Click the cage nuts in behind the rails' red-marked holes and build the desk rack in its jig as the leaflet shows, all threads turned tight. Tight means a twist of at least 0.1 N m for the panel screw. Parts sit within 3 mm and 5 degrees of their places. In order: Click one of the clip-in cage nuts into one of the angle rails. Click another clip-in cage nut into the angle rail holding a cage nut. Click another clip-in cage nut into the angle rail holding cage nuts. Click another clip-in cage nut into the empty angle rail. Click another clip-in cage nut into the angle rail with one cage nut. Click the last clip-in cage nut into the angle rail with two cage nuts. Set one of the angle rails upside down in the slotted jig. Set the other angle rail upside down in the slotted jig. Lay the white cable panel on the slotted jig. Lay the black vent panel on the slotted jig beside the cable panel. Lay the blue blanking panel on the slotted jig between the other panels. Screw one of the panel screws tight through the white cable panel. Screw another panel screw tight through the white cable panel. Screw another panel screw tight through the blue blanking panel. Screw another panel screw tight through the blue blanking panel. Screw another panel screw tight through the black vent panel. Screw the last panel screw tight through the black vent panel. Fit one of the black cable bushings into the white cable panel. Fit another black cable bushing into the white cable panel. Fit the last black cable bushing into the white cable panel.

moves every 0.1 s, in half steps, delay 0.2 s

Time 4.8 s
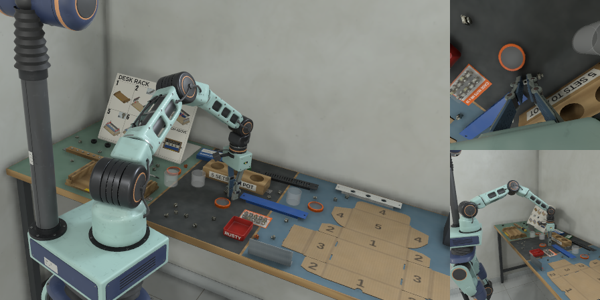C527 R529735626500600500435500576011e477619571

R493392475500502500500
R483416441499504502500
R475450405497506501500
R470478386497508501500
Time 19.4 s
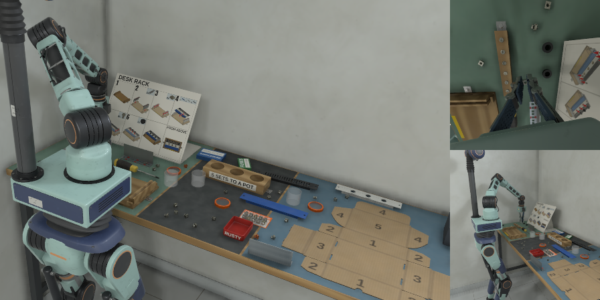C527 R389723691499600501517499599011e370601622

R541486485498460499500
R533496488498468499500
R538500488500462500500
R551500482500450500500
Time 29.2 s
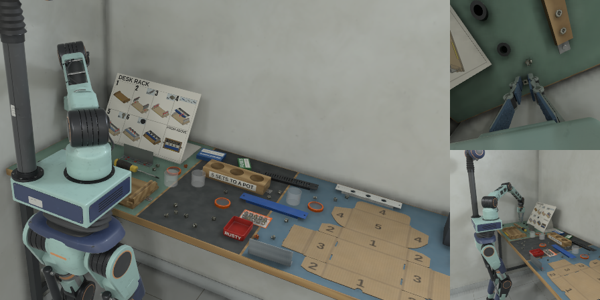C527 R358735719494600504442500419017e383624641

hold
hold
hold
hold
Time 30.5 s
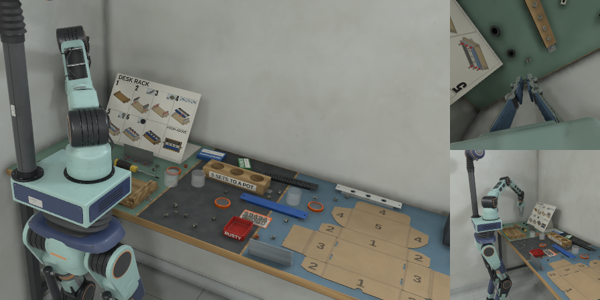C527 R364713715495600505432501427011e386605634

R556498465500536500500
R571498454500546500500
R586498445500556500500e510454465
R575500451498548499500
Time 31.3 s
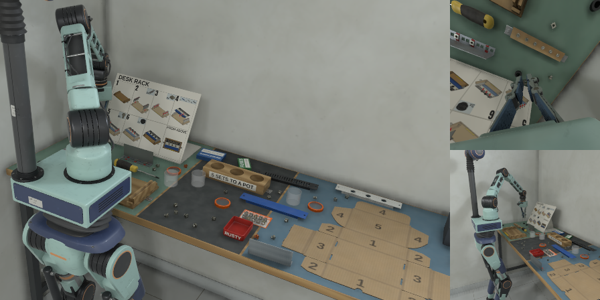C527 R390711699498600507403500476011e390590623

R583498446501554498500
R566500456498544499500
R545504469498530499500
R546520472498530499500
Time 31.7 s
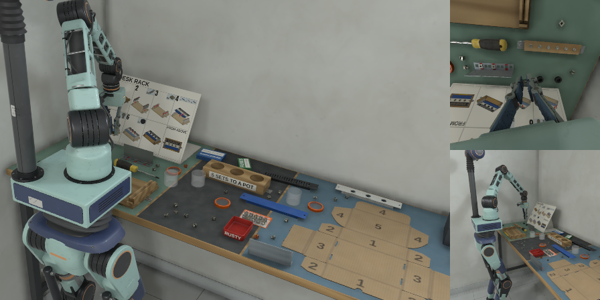C527 R406711688501600508401500512011e394584618

R553534466500534500500
R542554472500526500500e502518522
R524568484500514500500
R509572495499506497500
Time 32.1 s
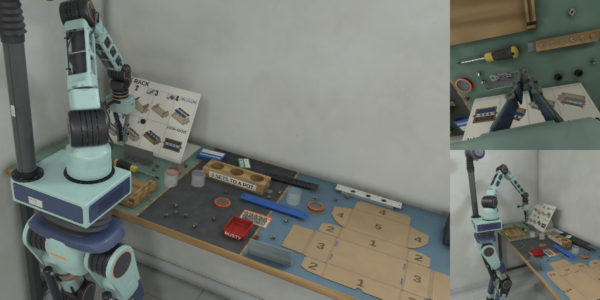C527 R416717682502600507406499535011e396583618

R503562499
R500536500
R500512500502500501500
hold
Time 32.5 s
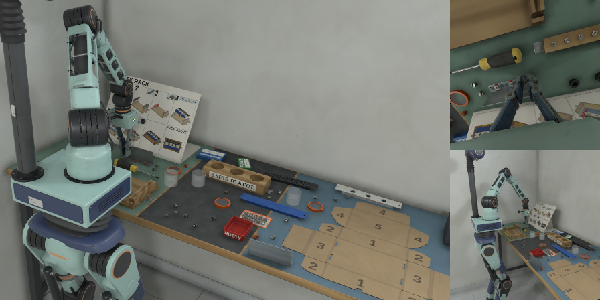C527 R418731680503600506408501538011e396591627

hold
hold
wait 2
R503512508
R505522515
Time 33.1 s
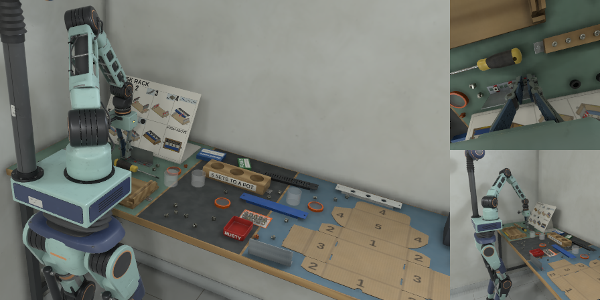C527 R418731680503600506408500539011e397591627

R504524510
R502516505
R500508500
hold
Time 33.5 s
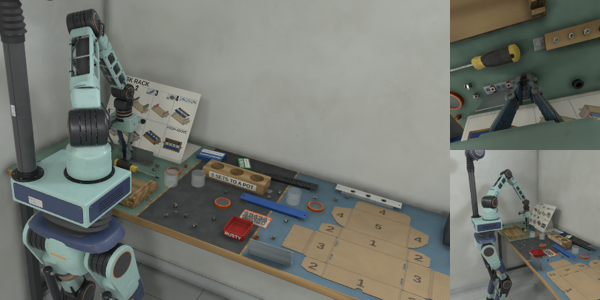C527 R419735682503600506408500539011e398594630

hold
R500504500
R500500500
hold
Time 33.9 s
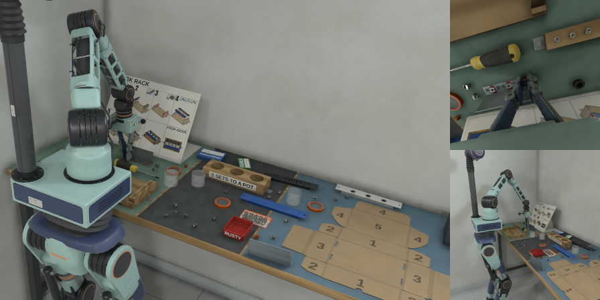C527 R419735682503600507408500539011e398594630

R498500499
hold
R500502500
R500502500
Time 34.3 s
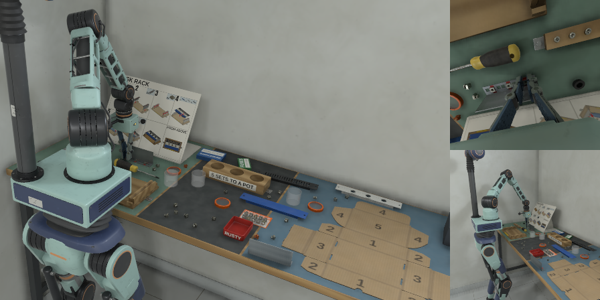C527 R419735682503600507408500539011e397594630

R500502500500500500510
R500502500500500500506
hold
hold
hold
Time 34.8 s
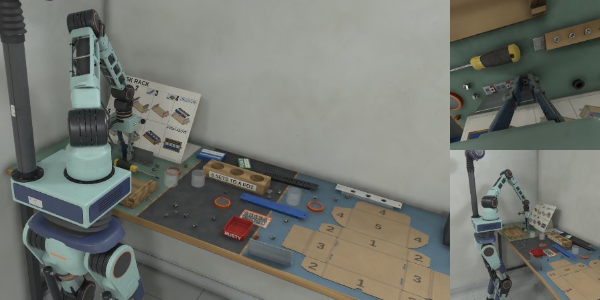C527 R419735682503600507408500539018e398594630

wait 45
R500502500497500501500
R499494502492500503500
R500486504487500505500
hold
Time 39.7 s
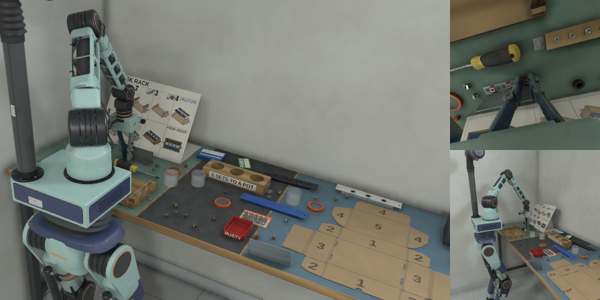C527 R419735682502600505408500539017e398594630

R502494501
hold
hold
R502500501500500500483
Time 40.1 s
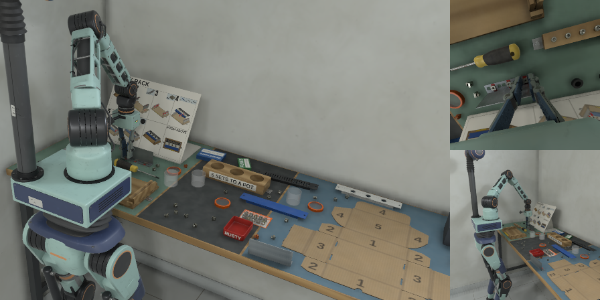C527 R419733683500600500408500539017e398595631

hold
R500500500
hold
R500502500
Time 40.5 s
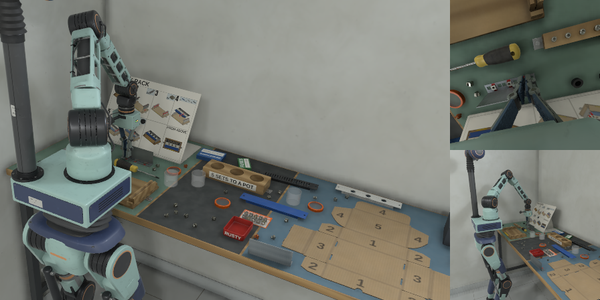C527 R419733683500600500408500539000e398595631

R500506500
R500510500
R500508500
R500504500
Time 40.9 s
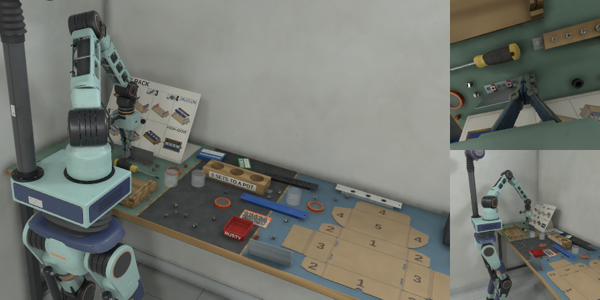C527 R419733683500600500408500539000e398595631

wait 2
R500512500
R500520500
R500528500
R500536500
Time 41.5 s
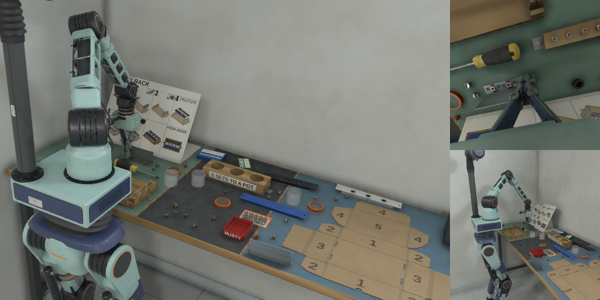C527 R419734683500600500408500539000e398596631

R500538500
R500536500
hold
hold
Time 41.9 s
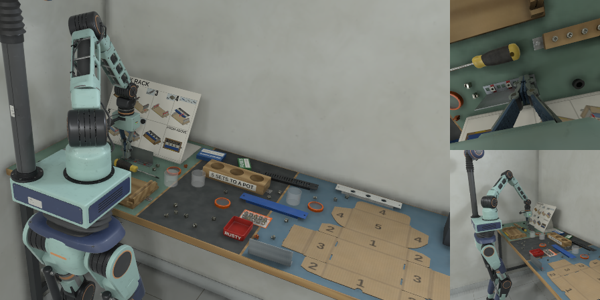C527 R419734683500600501408500539000e399596632

R500502500
R500466500
R496420500497506501500
R489390495500514500524
R471410492500534500500e466456447
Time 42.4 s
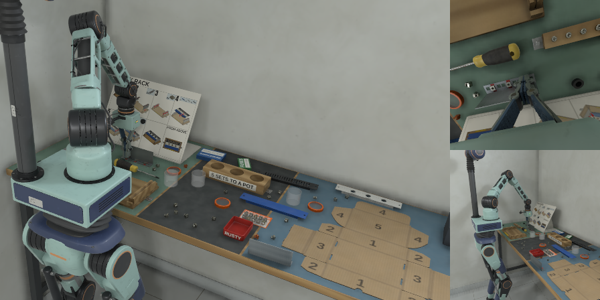C527 R419732683500600500408500538000e398594630

R453440487500554500500
R440468483498572499500
R432488480498584499500
R430498481500586500500
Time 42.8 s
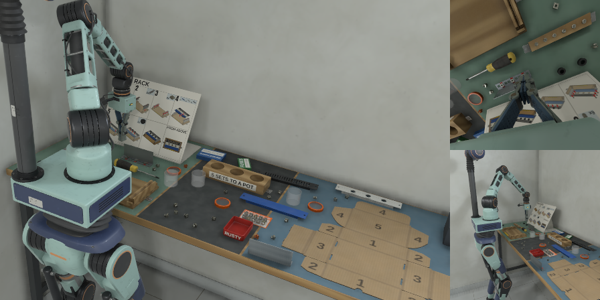C527 R413713681500600501420499559000e392585619

R428500481500586500500
R429500479500588500500e434512470
R430502481500588500500e435516469
R428502481502588501500e438516466
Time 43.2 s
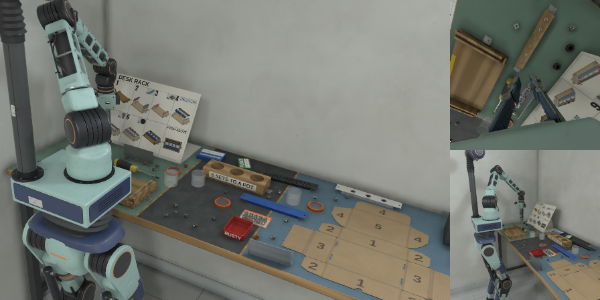C527 R398711677500600500470500595024e380585612

R430502481502588501500e442518463
R430502480500588500500e444522463
R432506480499584502500e446526464
R438518483500576500500e449530472
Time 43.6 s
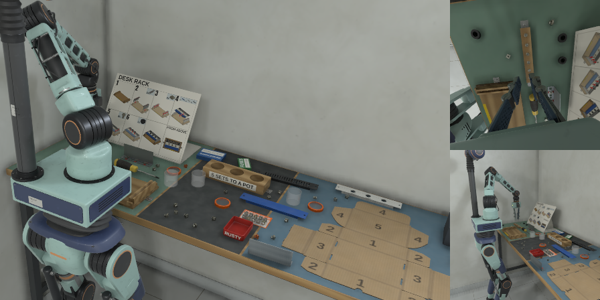C527 R383711673500600501535499594024e366588605

R447532487500566500500e455534483
R463552491500546500500e463538500
R478564495500526500500e473540513
R492566499502512501500e483538521
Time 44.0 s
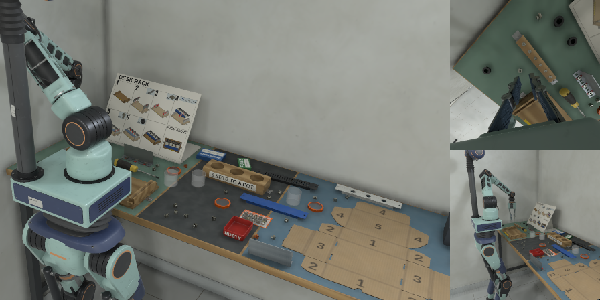C527 R370715669500600500580500560024e355595599

R498556499501504503500
R501532498
R500512500500500500500
R500502500
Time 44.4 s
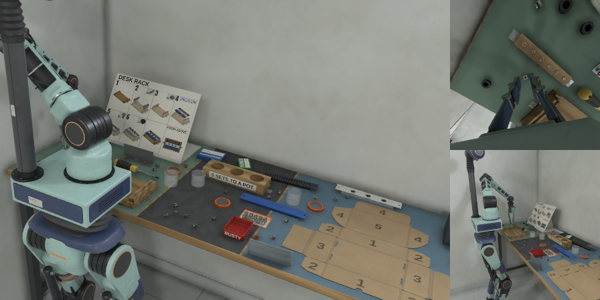C527 R367729668500600500587500549024e350603602

hold
hold
hold
hold
R500512500500500500493
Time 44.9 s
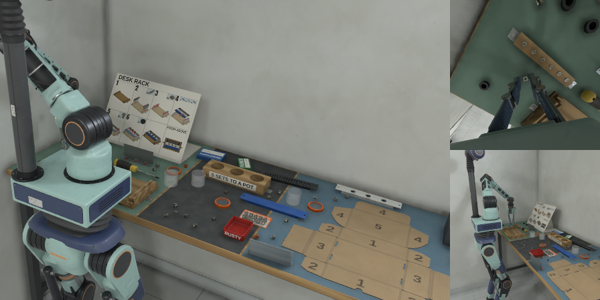C527 R367730668500600500587500549024e350604603

R500522500
R500526500
R502522501
R502514501
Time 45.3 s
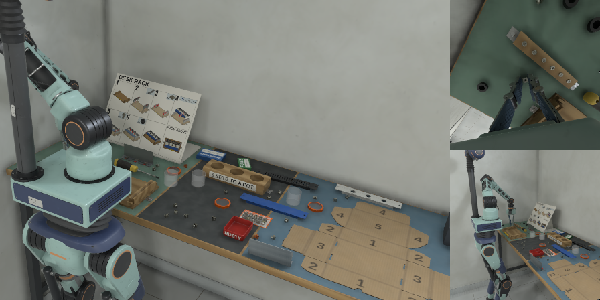C527 R367733668500600500587500549017e350605604

hold
hold
R498500499500500500483
hold
hold
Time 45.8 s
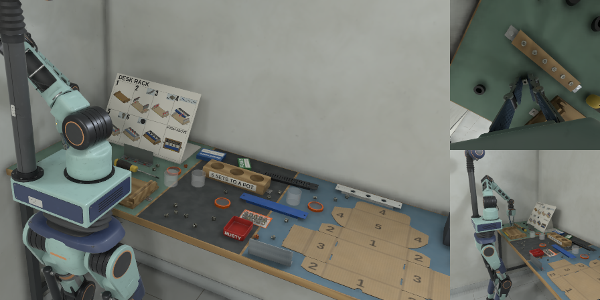C527 R367735668500600500587500549017e350607605

hold
hold
hold
hold
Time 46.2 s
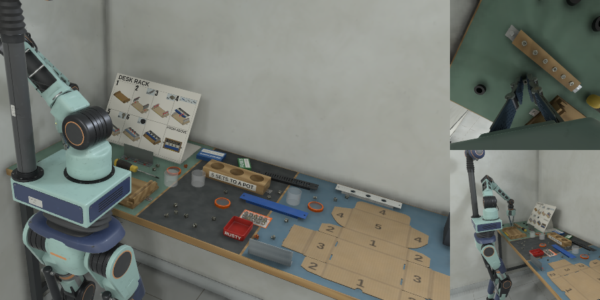C527 R367735668500600500587500549011e350607605

hold
R500464500
R505426498
R523394486500504500500e521436455
R550388469498508499500e531428448
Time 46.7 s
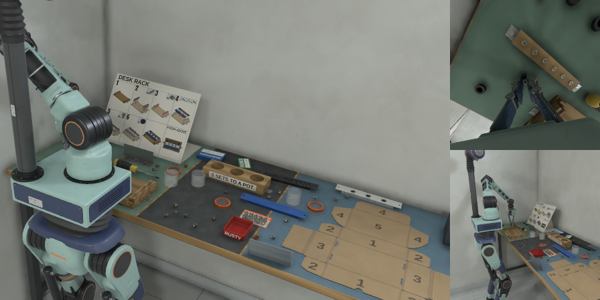C527 R367733668500600500587500549011e350605604

R589422448498512499500e543430459
R621468434498516499500e548444483
R637496442498518499500e550462510
R631500462498518499500e547478528
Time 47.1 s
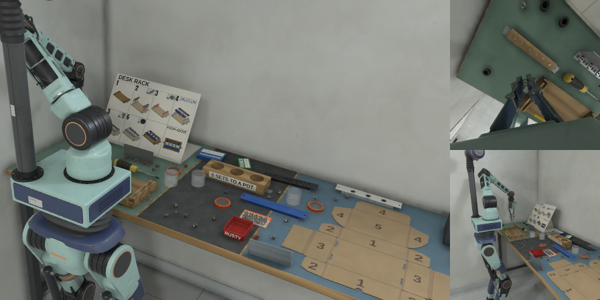C527 R377712662500600501590500545011e357590594

R604502480498514499500
R573500496499510497500
R569500501499508497500
R582500500499510497500
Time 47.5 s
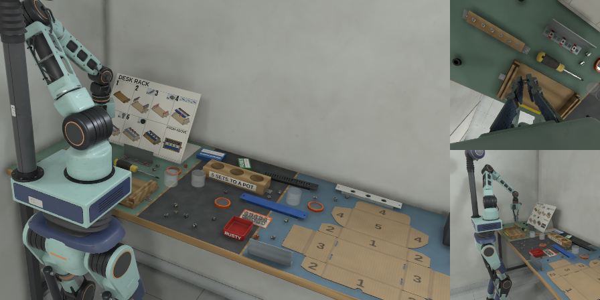C527 R405711653499600500595501532011e369583600

R610500490500512500500
R629500482501514498500
R611500479501512498500
R578500480499508497500e534506532
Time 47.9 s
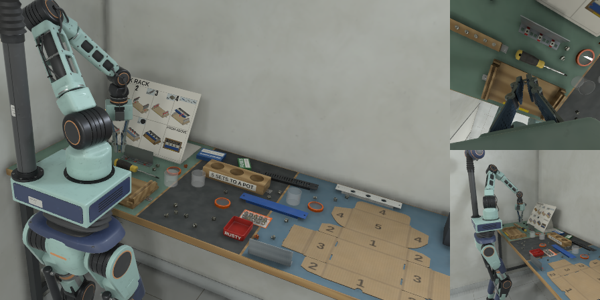C527 R422711652499600500597501526011e375583607

R562500481499506497500e529506525
R566502478500506500500e536504524
R594500461500510500500e558502528
R619500444500512500500e579502535
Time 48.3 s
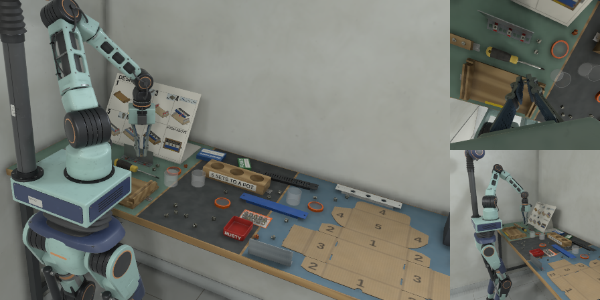C527 R441711648500600500598500519011e385583614

R618500435500512500500
R601500434499512497500
R574500447499508497500
R555500458499506497500
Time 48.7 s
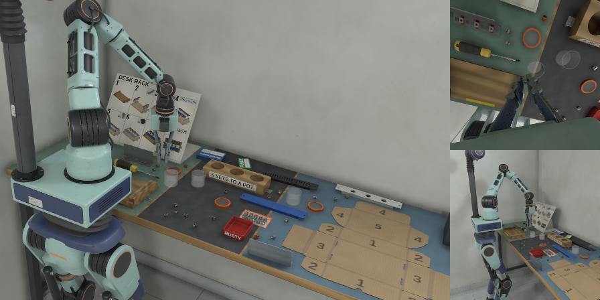C527 R464712638499600500599501511011e401584620

R554500453498506499500
R558500444500508500500
R542500461500506500500
R514500486
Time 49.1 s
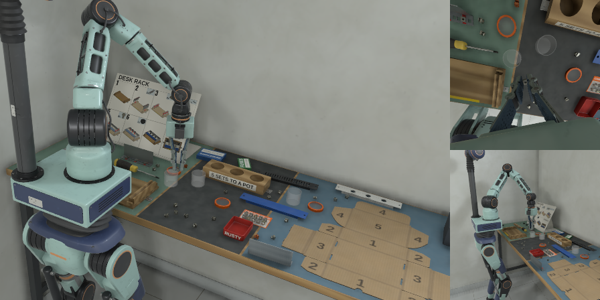C527 R478712627500600500600500506011e413584622

hold
hold
R540500452500506500500e539504501
R574500405500512500500e580506496
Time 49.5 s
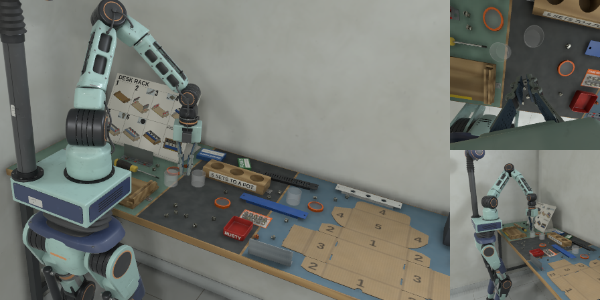C527 R484712622500600500600500503011e418584622

R571500404502512501500e580502490
R546498426500510500500
R528498442498508499500
R529500441498508499500
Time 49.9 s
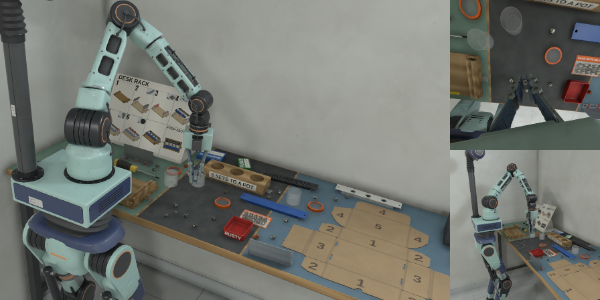C527 R495712607499600501600501497011e431584621

R550500417498510499500
R567500398498514499500
R562500409500514500500
R549500434501512498500
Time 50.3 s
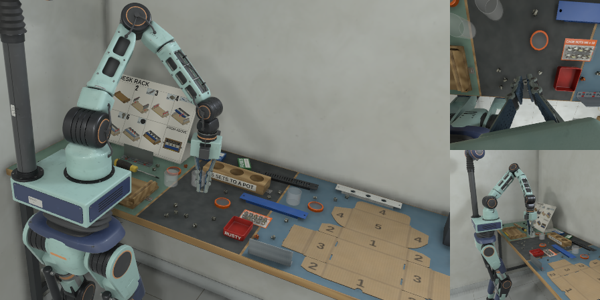C527 R503711592500600500600500490011e441585618

R544500451499510497500e547522491
R551500452498508499500
R575500436498512499500
R602502417500516500500
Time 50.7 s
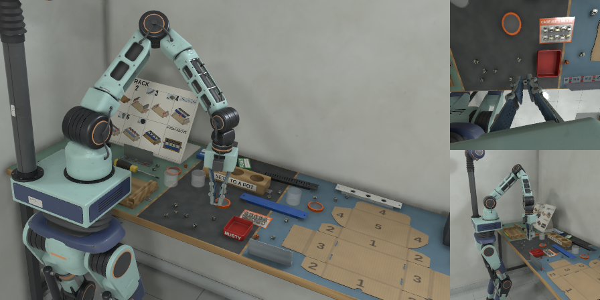C527 R515711576500600501598500481011e456589614

R619508411501518498500
R621520418501518498500e600572447
R589548442499512497500
R552576468499508497500
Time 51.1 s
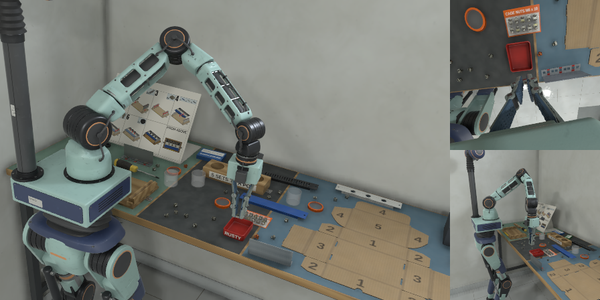C527 R535712560499600500596501470011e475599606

R524582488
R507572499
R499544502
R499514502
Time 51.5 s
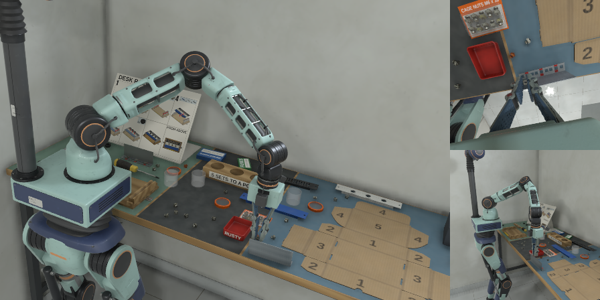C527 R549728551499600500593501464011e490616599

hold
hold
R500500500
hold
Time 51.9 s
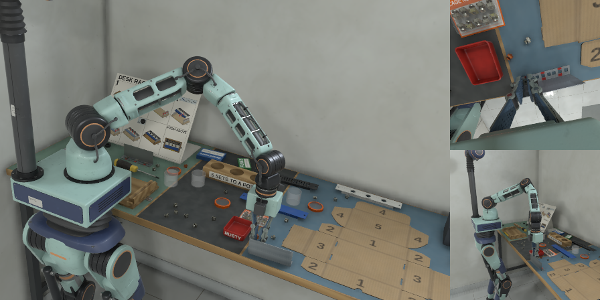C527 R549731552500600500593500464011e490616599

hold
R502512494500498500500
R502522490
R501524492
R501516498
R500508500
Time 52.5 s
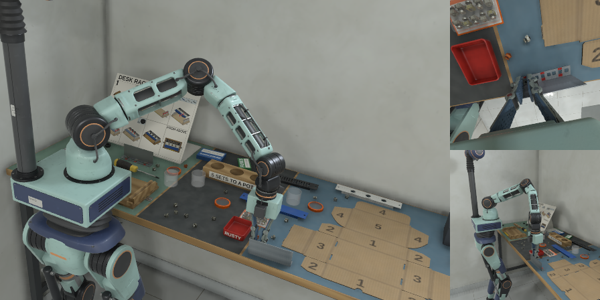C527 R549734550500600500594500465011e492618598

hold
hold
R499504502
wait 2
R500504500500498500510
R500504500500498500506
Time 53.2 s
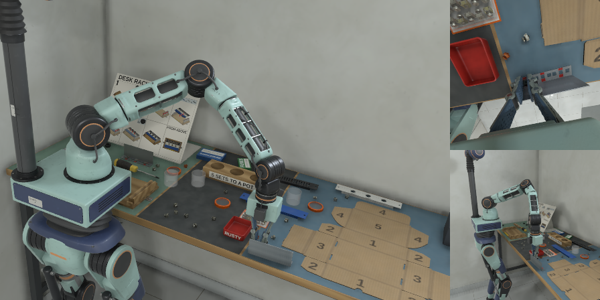C527 R549735550500600500594500465011e492619597

hold
hold
R497504501
hold
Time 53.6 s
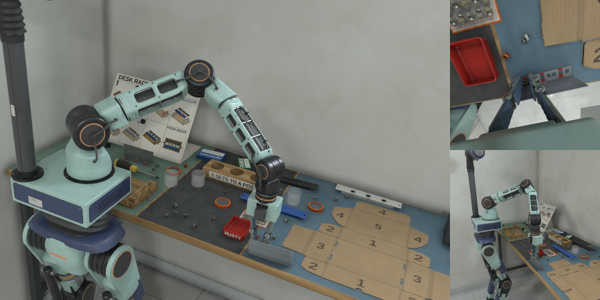C527 R549735550500600500594500465020e492619597

hold
hold
hold
hold
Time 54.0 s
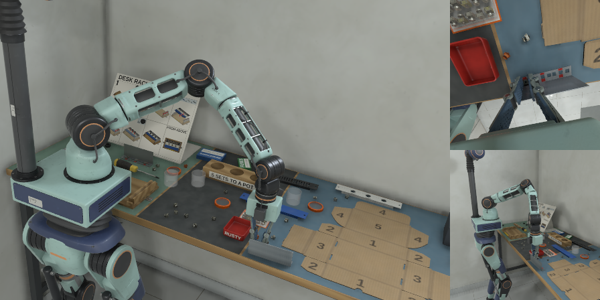C527 R549735550500600500594500465017e492618597

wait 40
R500502500
R500494500502502501500
R498486499e496496505
R499488497
